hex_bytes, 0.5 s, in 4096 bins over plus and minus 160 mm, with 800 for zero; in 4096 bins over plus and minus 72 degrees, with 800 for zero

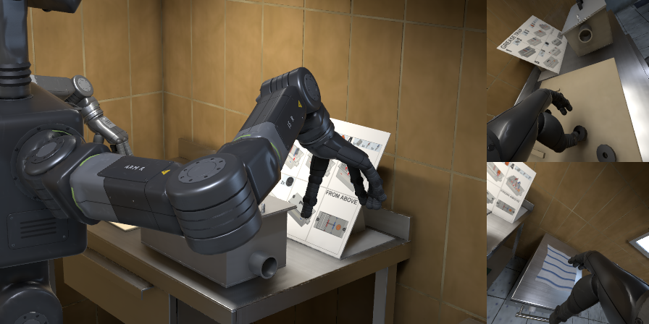R 156 448 1241, 0 100 0, 87 0 49, 96, tips 15 -12 123, 21 106 124, 4 106 125, -13 107 122, -28 104 102. L -342 640 2043, 1 100 -1, -94 1 33, 42, tips 14 -19 124, 24 -76 125, 6 -75 125, -10 -40 66, -21 -39 60. Base. Camera 723, 0 29 96, 100 -1 0

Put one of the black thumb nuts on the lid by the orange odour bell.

8018048018008008000008008008008008008008008008008008008008008008007B68799337FC8067FE8FD800800800800800800800800800800800800800800800800800800
